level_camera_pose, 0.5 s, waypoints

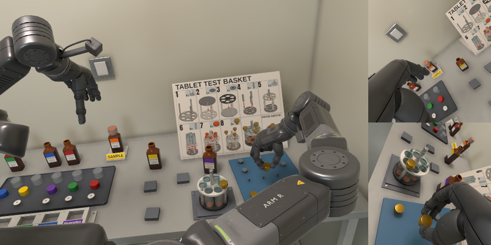R 187 597 703, 0 100 1, -95 0 31, 17, tips 14 30 125, 24 61 126, 6 63 125, -10 40 59, -21 40 54. L -272 314 642, 0 100 0, -2 0 -100, 96, tips 15 12 123, 21 -106 124, 4 -106 125, -13 -107 122, -28 -104 102. Base. Camera 721, -6 51 86, 99 11 0
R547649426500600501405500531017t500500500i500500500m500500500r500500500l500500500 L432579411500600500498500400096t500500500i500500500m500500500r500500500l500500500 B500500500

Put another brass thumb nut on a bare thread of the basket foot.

R531642427500600500400500495002t502510498i498493498m500497499r500501498l500501498
